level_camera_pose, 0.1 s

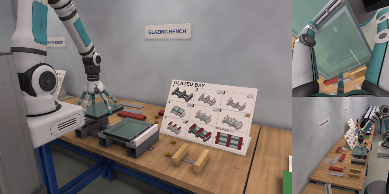R -264 363 994, -1 100 0, -84 -1 54, 158, tips 0 -95 145, 111 -36 130, 52 75 145, -52 74 145, -111 -36 130. Base. Camera 512, -1 30 96, 100 2 0
R434591498499600500416499554158t500500500i500500500m500500500r500500500l500500500 B500500500

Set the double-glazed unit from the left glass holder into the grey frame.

R437595497500600500416500554153t500547507i501500499m479464507r520464506
